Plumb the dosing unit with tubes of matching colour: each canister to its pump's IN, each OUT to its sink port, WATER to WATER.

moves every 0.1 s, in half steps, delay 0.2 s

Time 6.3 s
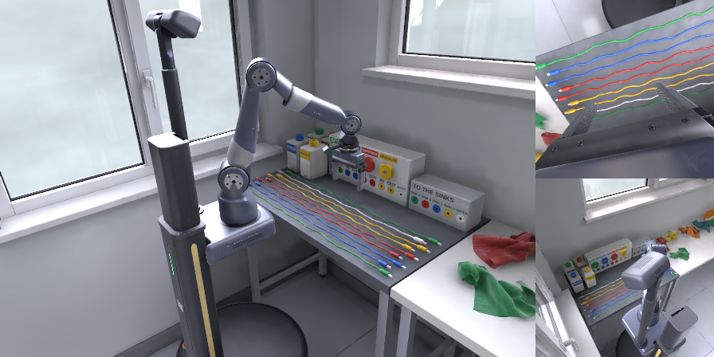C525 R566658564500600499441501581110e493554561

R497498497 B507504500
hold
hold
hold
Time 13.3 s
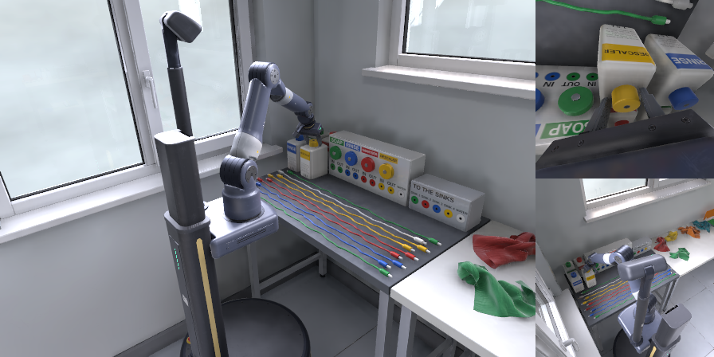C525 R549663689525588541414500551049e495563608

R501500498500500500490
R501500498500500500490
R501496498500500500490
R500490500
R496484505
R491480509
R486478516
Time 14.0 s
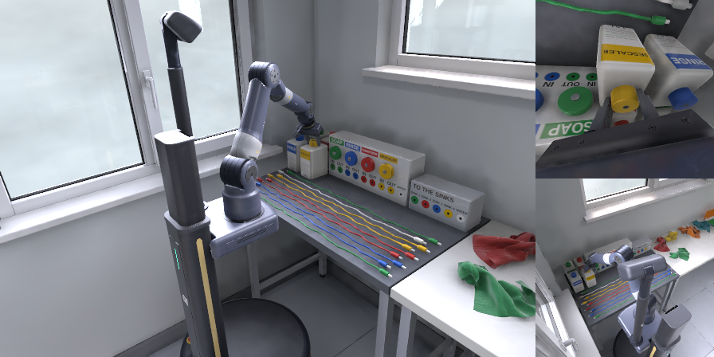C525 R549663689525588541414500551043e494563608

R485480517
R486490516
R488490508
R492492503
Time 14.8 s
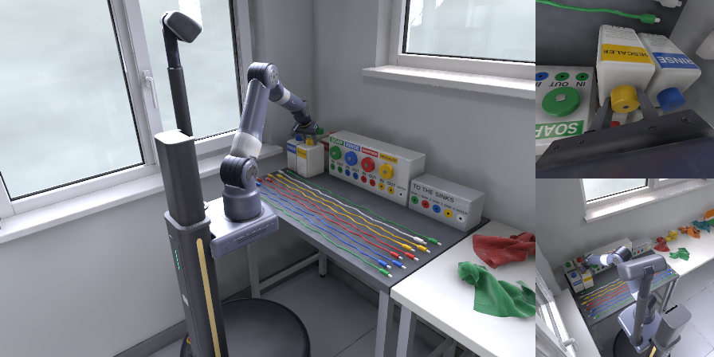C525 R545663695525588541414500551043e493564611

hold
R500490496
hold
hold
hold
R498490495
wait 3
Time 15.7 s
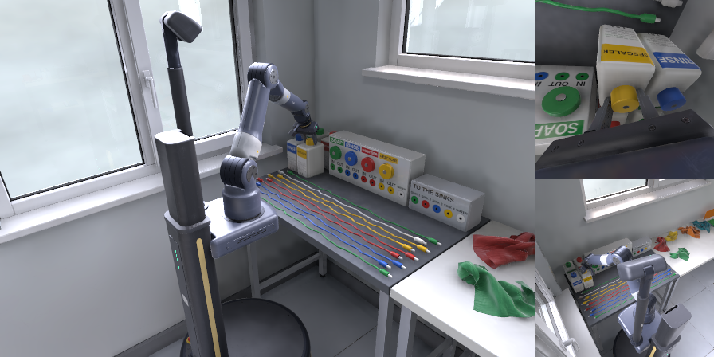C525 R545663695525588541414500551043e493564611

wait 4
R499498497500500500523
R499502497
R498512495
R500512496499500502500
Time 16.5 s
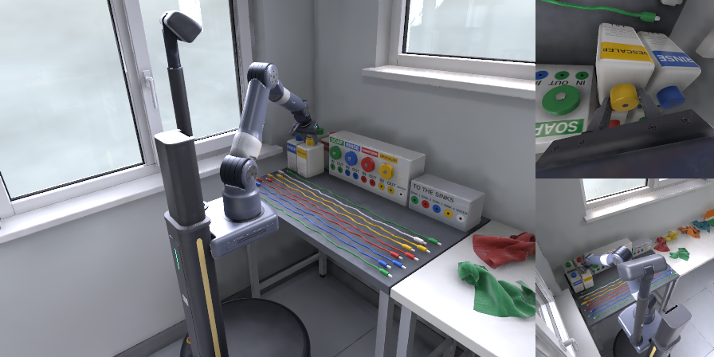C525 R545663695525587542414500551053e493564611

hold
hold
R498508495
R496498489
R494484484
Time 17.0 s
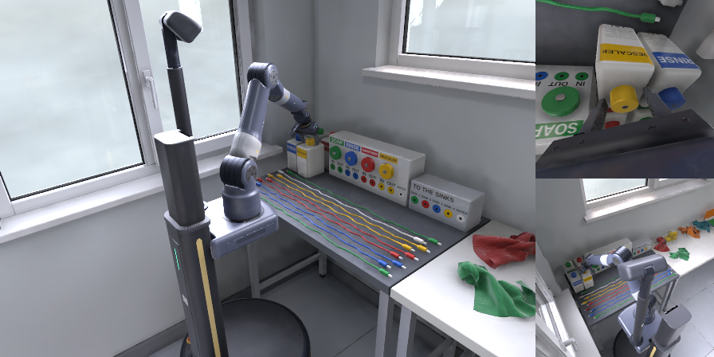C525 R545663695525587542414500551066e493564611

R489460480
R483444475
R485448475
R490464482
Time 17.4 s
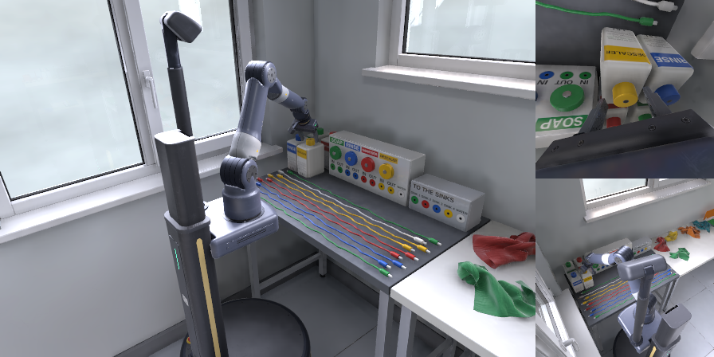C525 R544658692525588541414500551066e492562608

R495482491
hold
hold
hold
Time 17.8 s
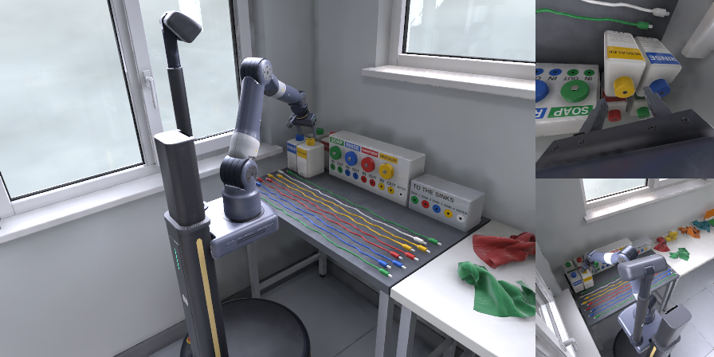C525 R542651689525588541414500551066e488558602

R507498479501506498462
R520498456501514498500
R535498424500526496500
R547502398501536494500
R553500384501542494500
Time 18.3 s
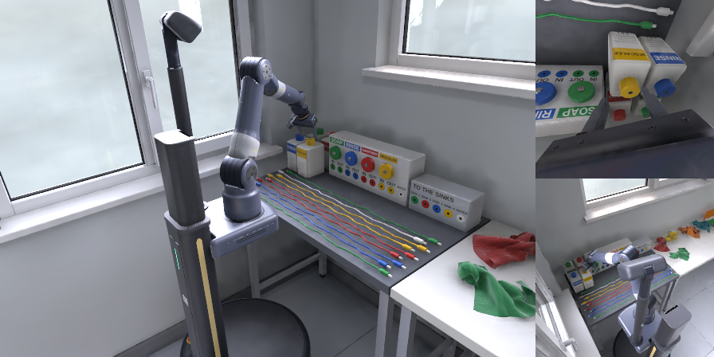C525 R544651685527587540417501556055e487557600

R556500378500544496500
R558500375499546493500
R558500375499546493500
R556500374499546493500
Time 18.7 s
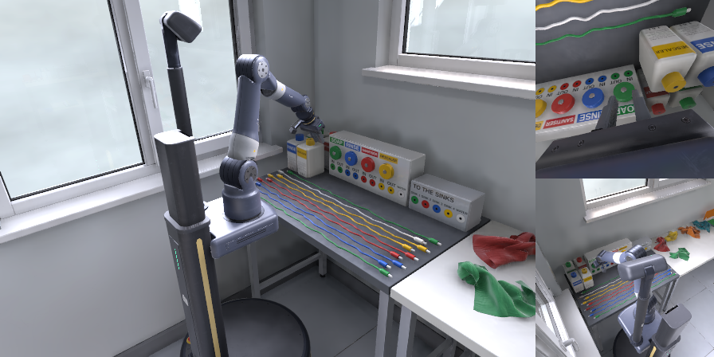C525 R555652661541586530436503577028e485553590

R556502374499546493500
R557500372499546493500
R556500374501546494500
R555500371501546494500
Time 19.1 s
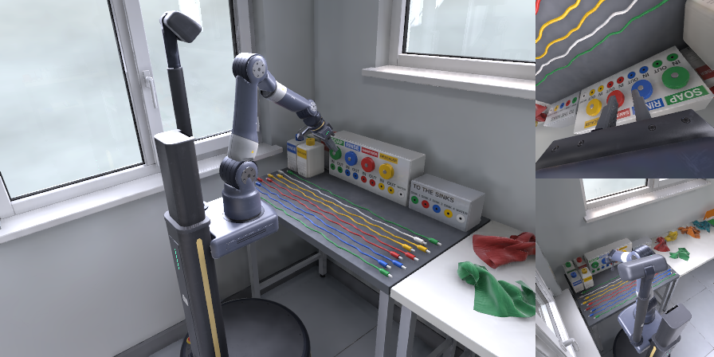C525 R567652635553583514466506594028e484552582

R554500373499546493500
R553500375498546495500
R555500371498546495500
R551500374499546493500
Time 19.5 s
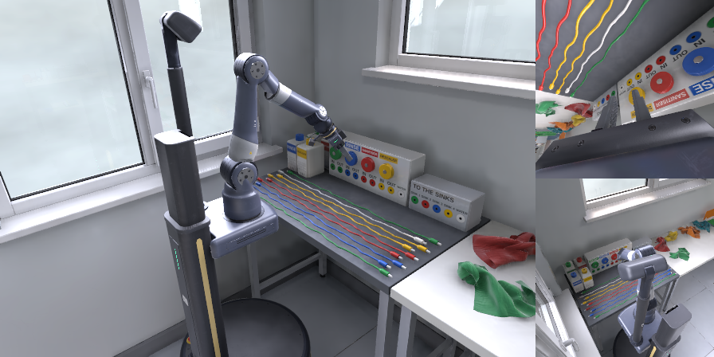C525 R578652608559581496499505600028e485551578

R552500372499546493500
R551498376499546493500
R551500374499546493500
R549500375499544493500
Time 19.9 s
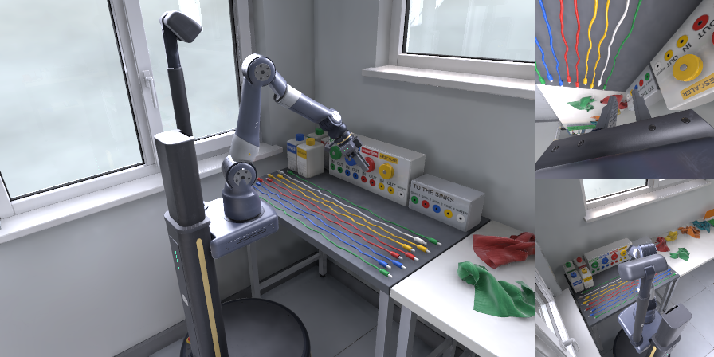C525 R589652580557579476532505595028e492553576

R548500377501544494500
R547500379501544494500
R545500388498542495500
R534500417498532495500
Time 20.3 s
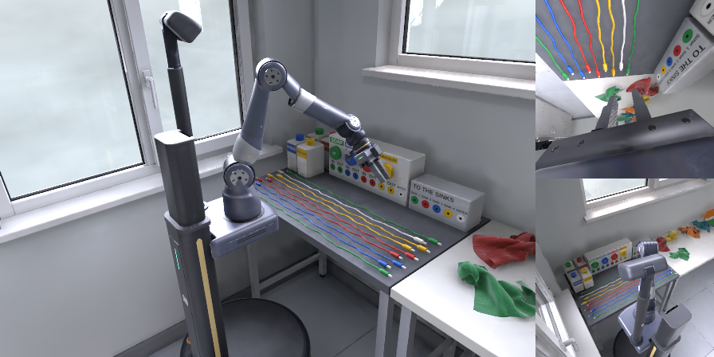C525 R600653553550576459562502579028e503556571

R521500446499520497500
R511498472499510497500
hold
R500498500500500500500
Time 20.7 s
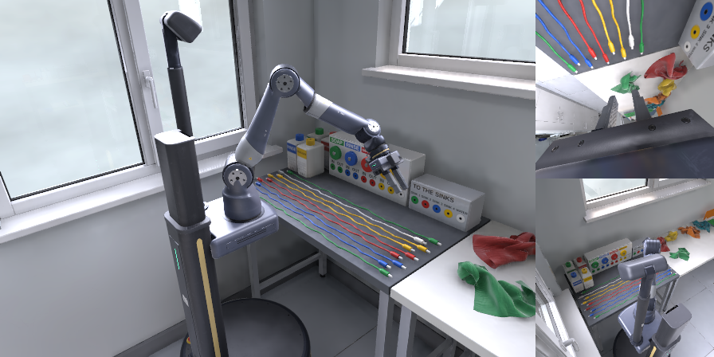C525 R607653535541575448579500562028e513561567

R497500501
hold
hold
R500506500e500508500
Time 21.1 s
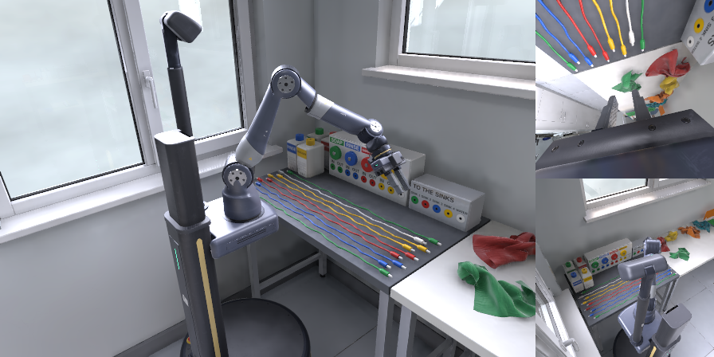C525 R607653534541574447579500561028e513561567

R500518500e500520500
R500530500e500532500
R498540499e502540501
R498550499e504544500
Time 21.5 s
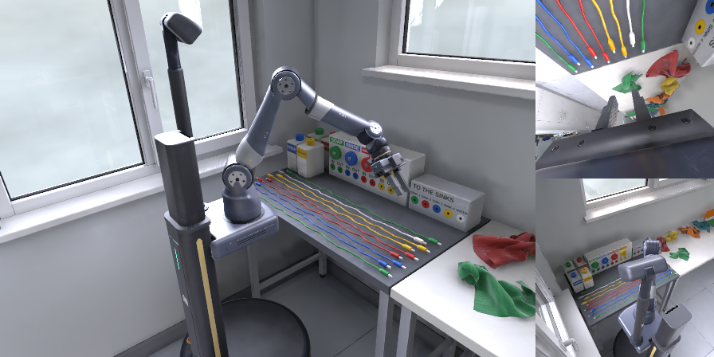C525 R607655534541574447579500561028e513563567

R498552499e504544500
R500542500e502540501
R498534499e497538501
R497534501e497540501
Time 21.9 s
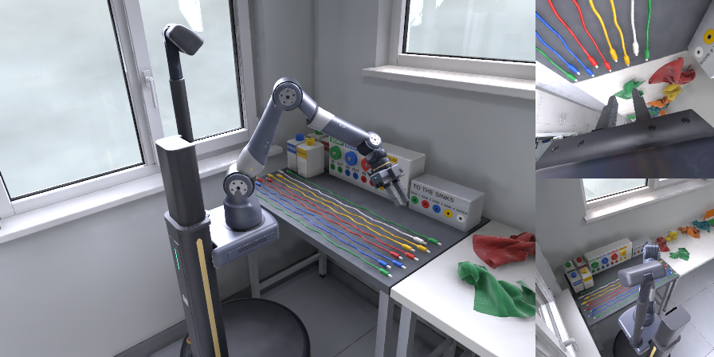C525 R607665534541574447579500561028e514573567

R497540501e500542500
R500544500e502542501
R500540500e502542501
R500536500e498540499
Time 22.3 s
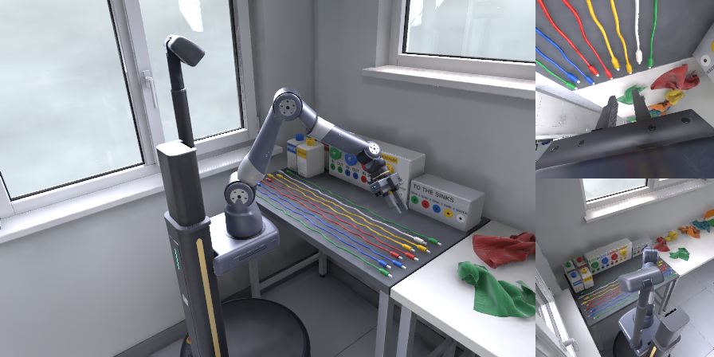C525 R607674534541574447579500561028e514581567

R498536499e498540499
R498538499e500540500
R498538499e500540500
R500536500e497540501
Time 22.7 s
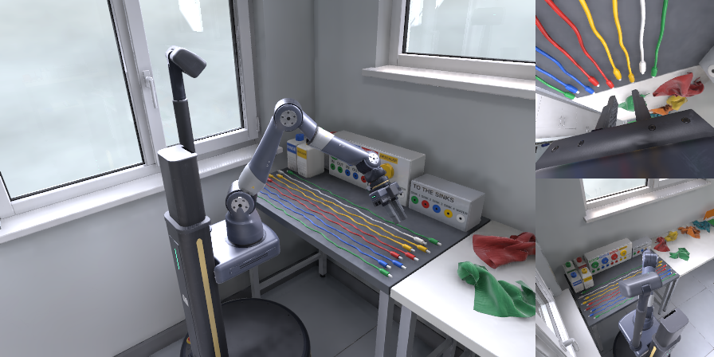C525 R607683534541574447579500561028e514590567

R500526500e494536499
R498510499
hold
hold
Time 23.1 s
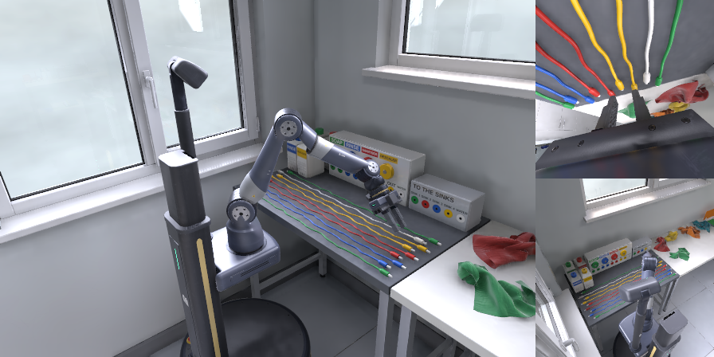C525 R608690534541574447579500561028e513599567

hold
hold
hold
hold
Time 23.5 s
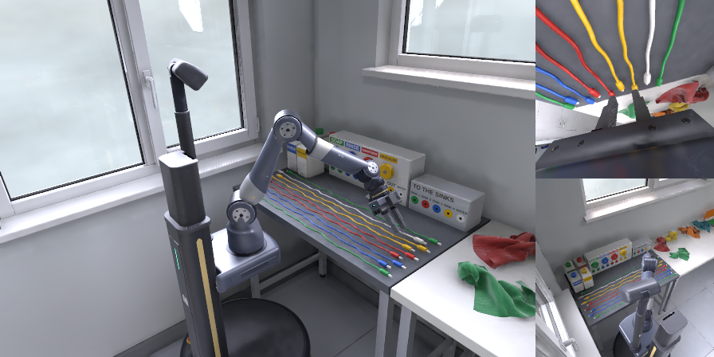C525 R607690534541574447579500561028e513599567

hold
hold
R499500502
hold
R497500501
R497500501
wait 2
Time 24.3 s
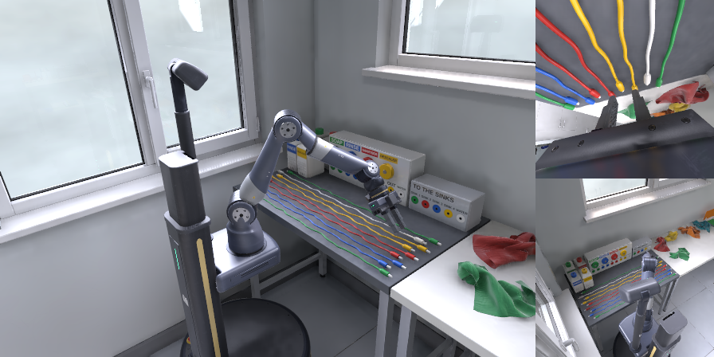C525 R607691534541574447579500561028e513599567

R502506490
R507514479500502500500
R513524466
R519532458500502500500
R516534461500502500500
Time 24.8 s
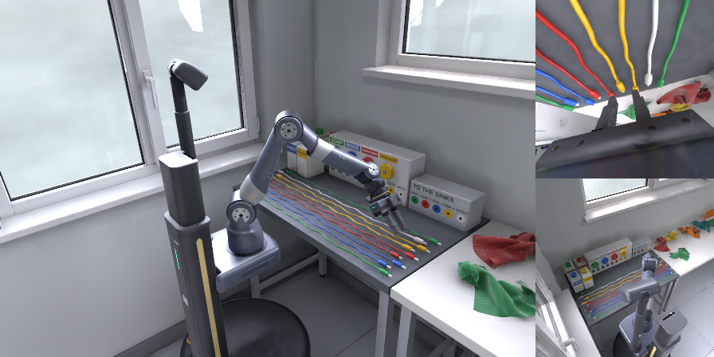C525 R608692532540574447580500560028e515600566

R511528472498502499500
R507522485
R503520495
R501514498
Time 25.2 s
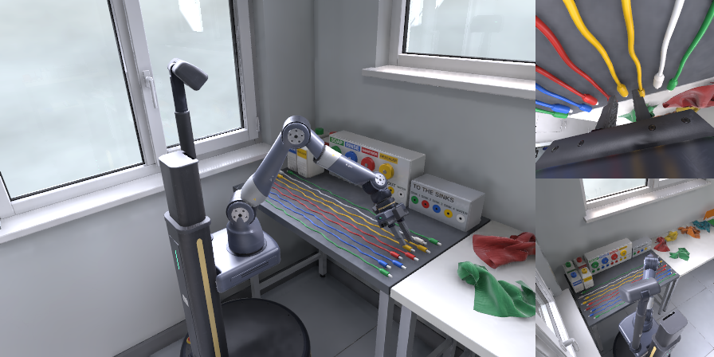C525 R611699524539574446581500559028e521604563

R498510499
hold
hold
R500500500500500500472
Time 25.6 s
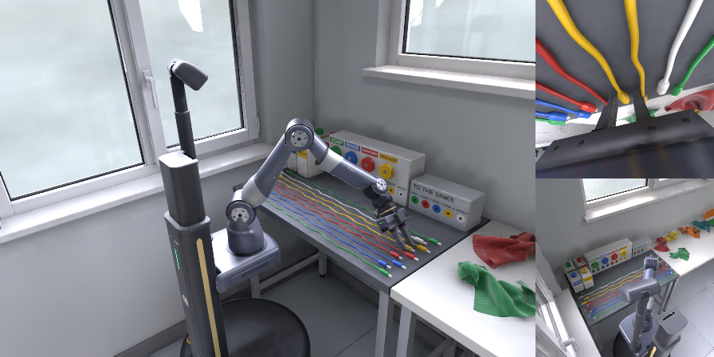C525 R612703523539574446581500559028e523606562

hold
hold
hold
R499498502
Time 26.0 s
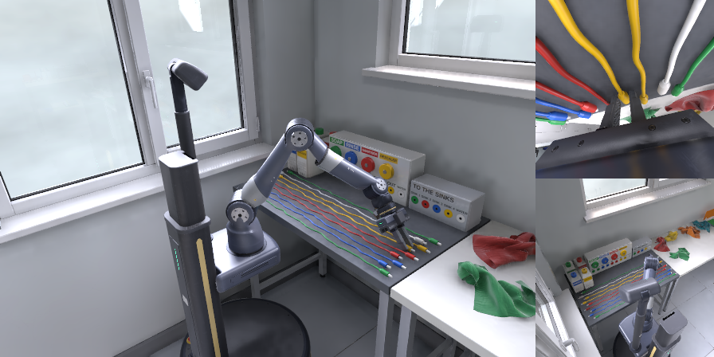C525 R612703523539574445581501559016e523606562

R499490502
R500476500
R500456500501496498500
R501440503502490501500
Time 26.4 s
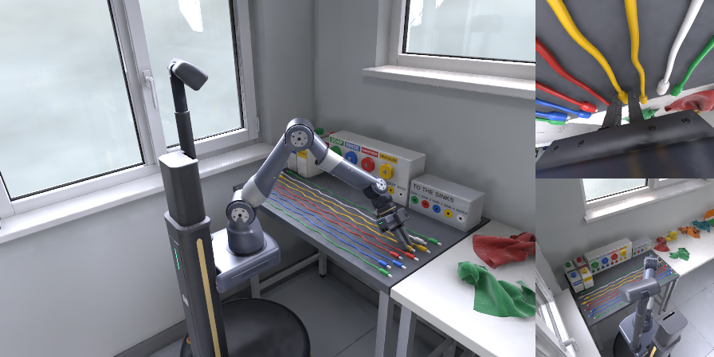C525 R612702523539574446581501559014e523606562

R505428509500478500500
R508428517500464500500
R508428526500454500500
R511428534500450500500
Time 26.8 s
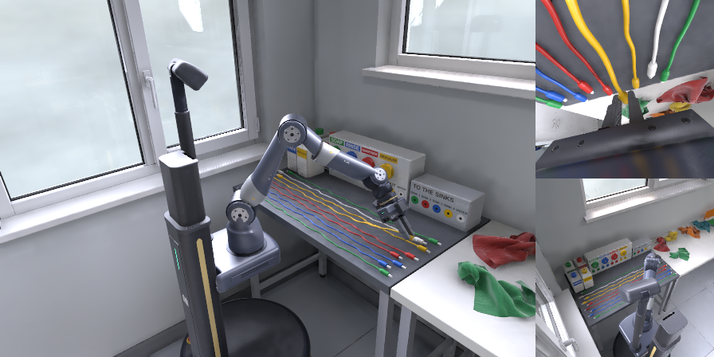C525 R613690524544574449575500566014e516601562

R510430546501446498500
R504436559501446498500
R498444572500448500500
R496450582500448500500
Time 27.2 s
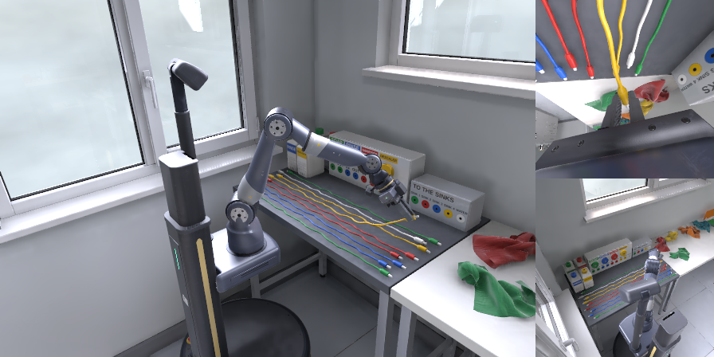C525 R615675532559574469547500588015e505595562

R491456591500448500500
R486462602500446500500
R484474607500450500500
R483480613500452500500
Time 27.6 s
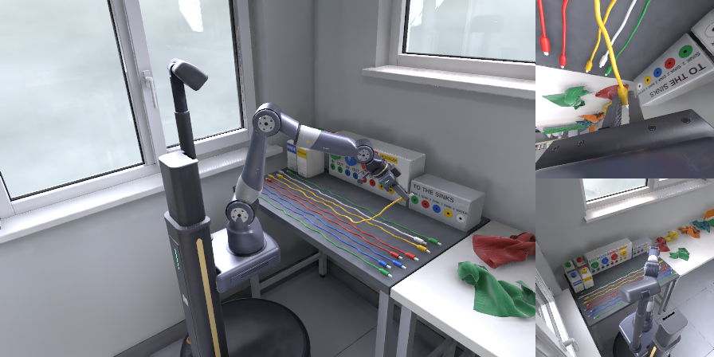C525 R614664549567574493510500600014e496591564

R480488616500454500500
R477496613500458500500
R476508614500462500500
R476518614502466501500
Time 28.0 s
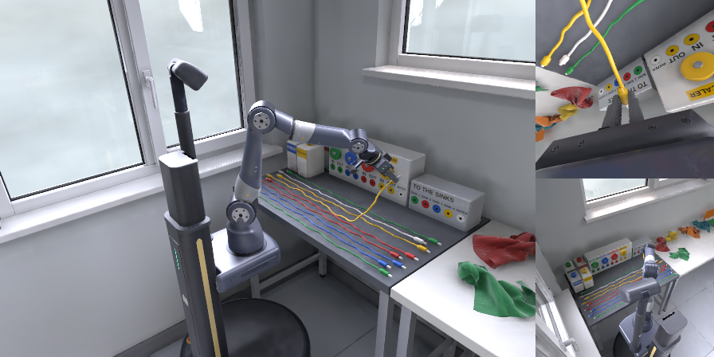C525 R611659573565574517474500597014e492590567

R478530606502472501500
R478542600500476500500
R481556584500482500500
R484566568502488501500
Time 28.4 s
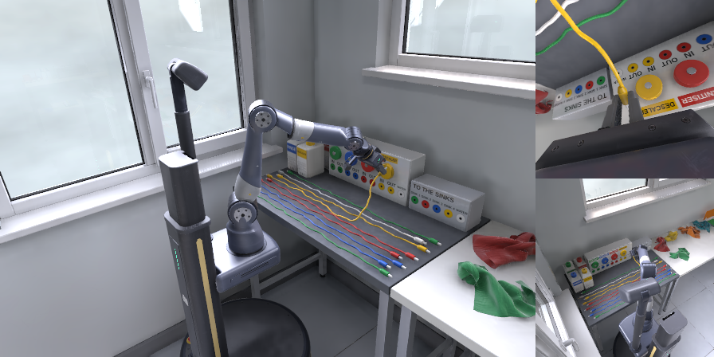C525 R606663598558574533451500587014e492590571

R491554540502492501500
R493534519
R497520507
R498510504
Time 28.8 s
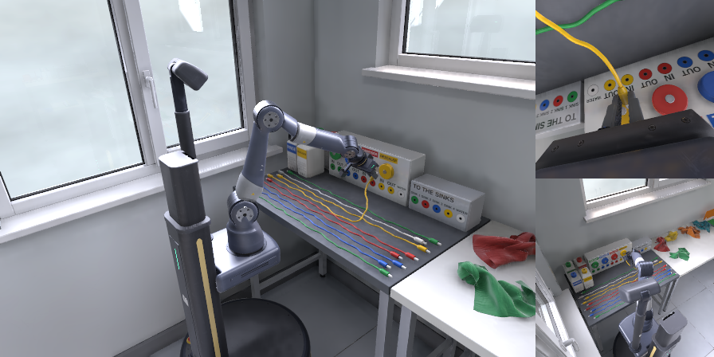C525 R603676613554574539442500581014e497592574

hold
hold
hold
hold
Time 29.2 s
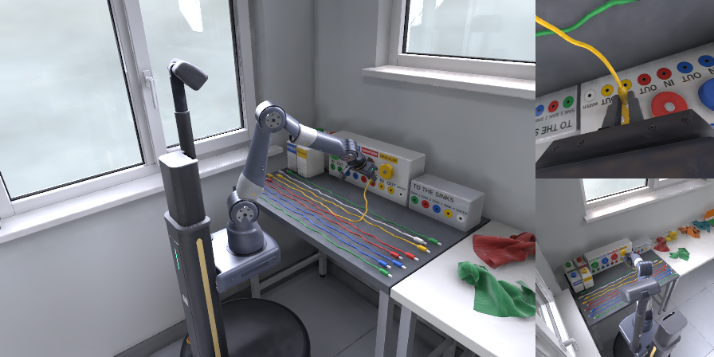C525 R602679614554574539442500581014e499593575

hold
R499506497497500503500
R497516497491500509500
R495530496487500518500
R494540493481500527500
R493546490480500530500
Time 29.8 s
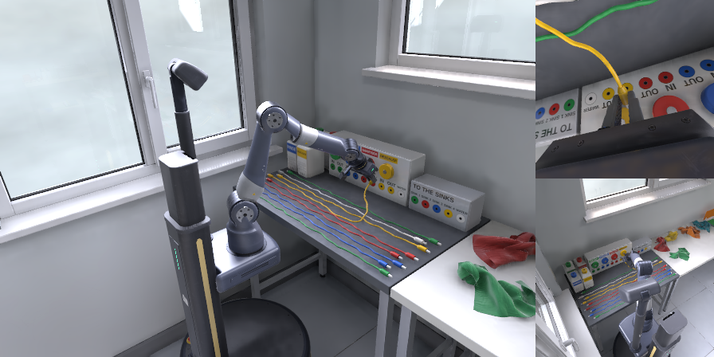C525 R602681613550578536442500581014e500593576

R493546490477500531500
R493546492477500531500
R493546492478500529500
R493540492483500523500
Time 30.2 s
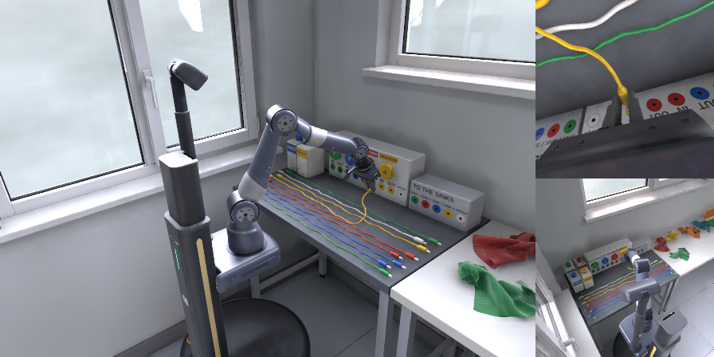C525 R601691612531592522441500581014e508597579

R495534496488500516500
R496526498
R498522499
R498514499
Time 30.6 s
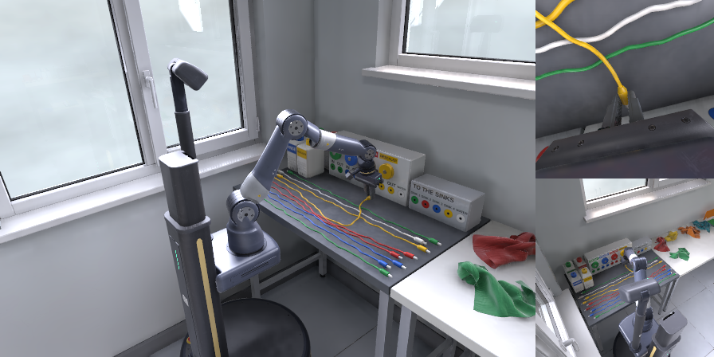C525 R600700611516598511442500581014e517603583

R498508499
R498504499
hold
hold
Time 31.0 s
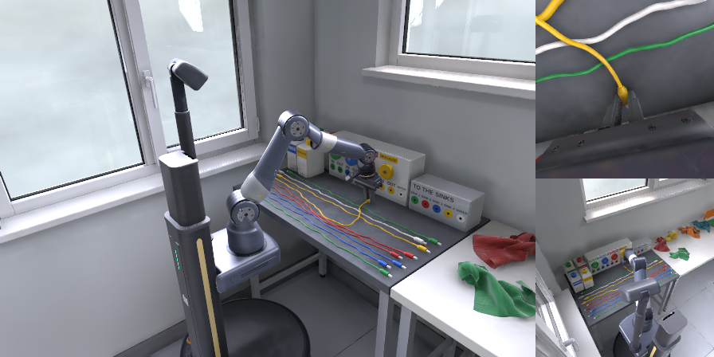C525 R600703611516598511442500581014e519604583

hold
hold
R498498499500500500514
hold
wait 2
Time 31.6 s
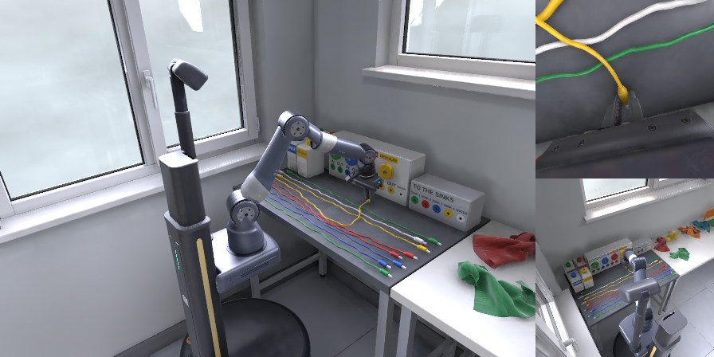C525 R600703611516598511441500581018e519604583

hold
hold
hold
R499492497
R498484499
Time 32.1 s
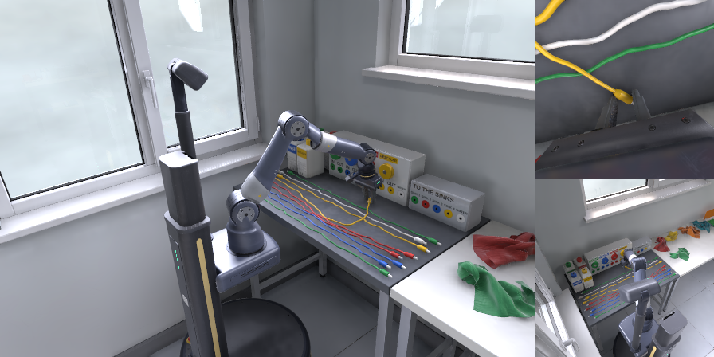C525 R600703611516598511441500581028e519604583

R496474498506498496500
R493468497514494493500
R484470492524490487500
R478476490531490481500
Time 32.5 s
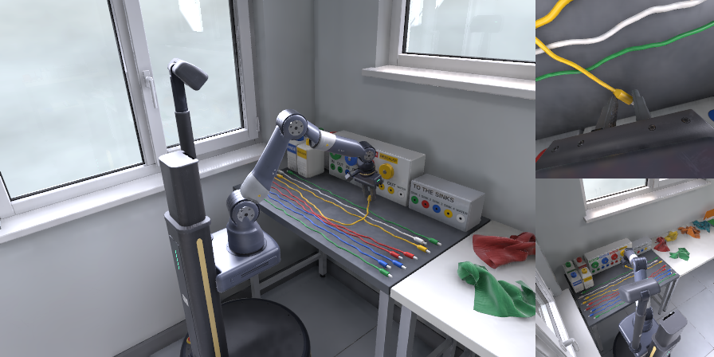C525 R599699610518597515441499580028e517603582

R476478485532494473500
R475480482528500469500
R476480480520506467500
R478480477513512466500
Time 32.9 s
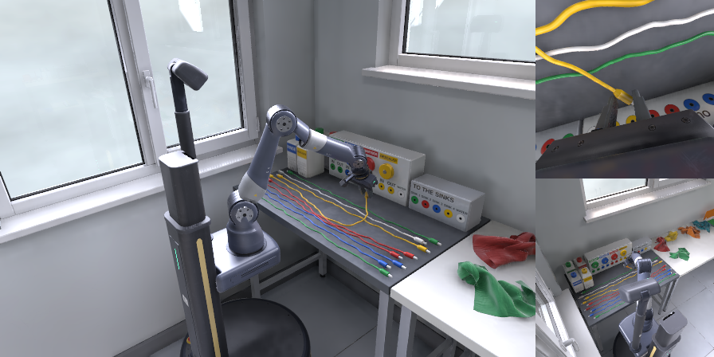C525 R595694608531588536435492576028e508597576

R482486481507512475500
R489492486502508486500
R494496493501504494500
R497496497502504496500
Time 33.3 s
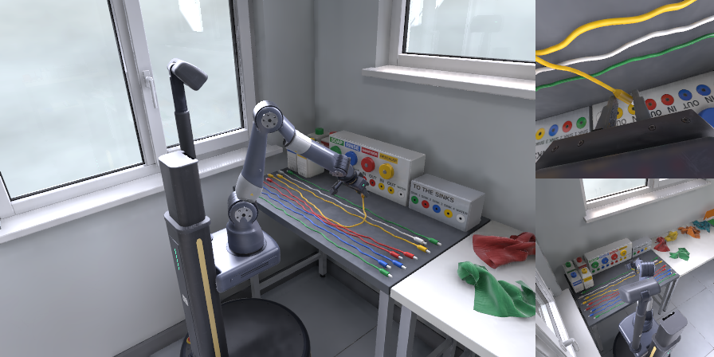C525 R591691604552576540440499580028e497592572

R498498499501502498500
hold
hold
hold
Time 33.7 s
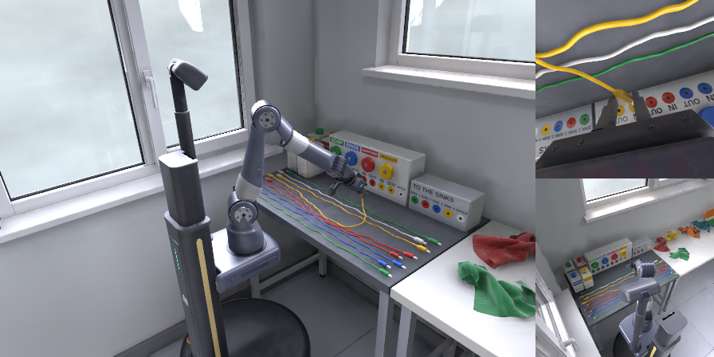C525 R590690603554574539441500581028e495591572

hold
R503504503500498500500
R507510508500496500500
R513520515500494500500
R519528520500492500500
R520532523500490500500
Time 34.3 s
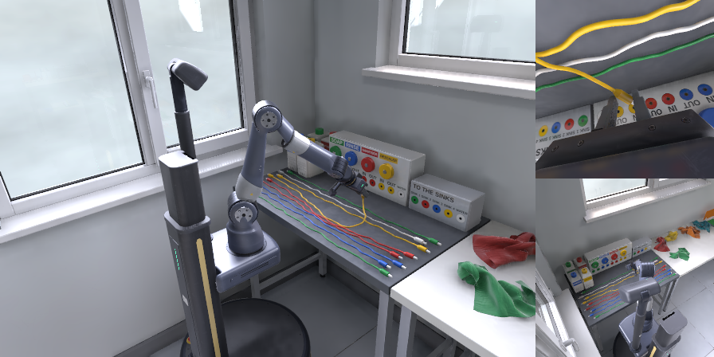C525 R591691604554574540440500580028e496592572

R519532522500490500500
R515528516
R507524508500496500500
R503516503
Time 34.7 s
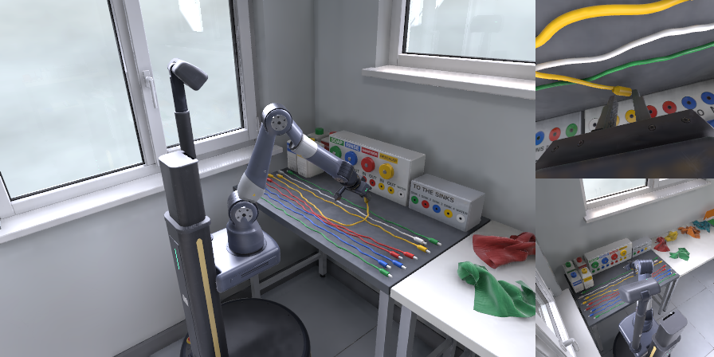C525 R595698609551574543435500576028e505595574

R500510500
hold
R498500499
hold
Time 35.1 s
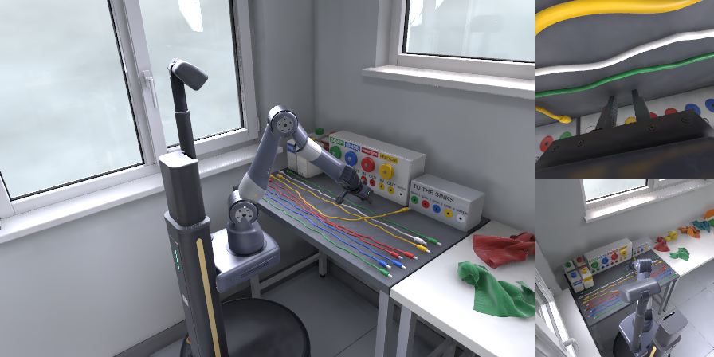C525 R596702610550574544433500575028e509597575

hold
hold
R500498500500492500516
R500498500500484500500
